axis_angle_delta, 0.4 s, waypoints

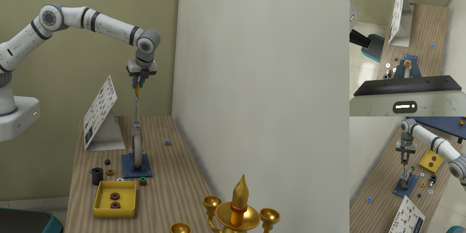R 673 -5 371, -24 43 -87, 87 50 1, 18. Camera 893 -1371 767, -4 93 -36, 100 7 6

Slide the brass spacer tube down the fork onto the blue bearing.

position: 0.0 0.0 -7.4; gripper: 0.0
